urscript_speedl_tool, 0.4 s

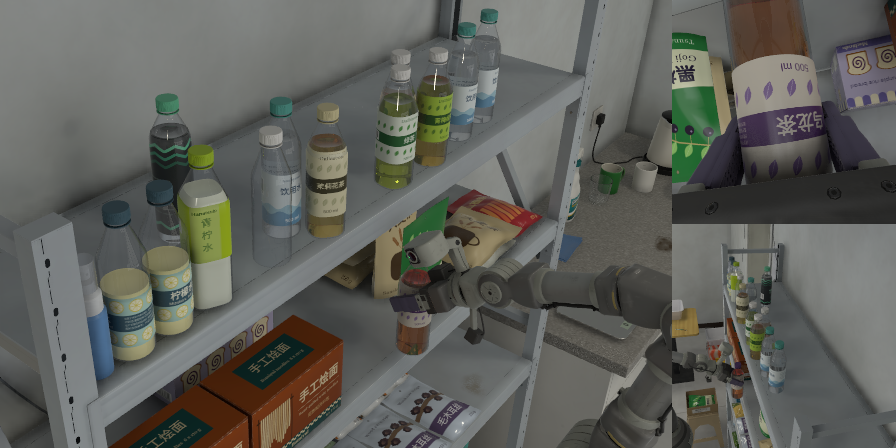R 167 978 1346, -62 54 56, -67 0 -74, 68. Camera 2520, 1 52 85, 100 -3 0

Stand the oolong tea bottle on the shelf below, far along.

speedl(in_tool([-0.035, -0.008, 0.168, 0.04, 0.00, 0.03]), a=5)
rq_move(98)
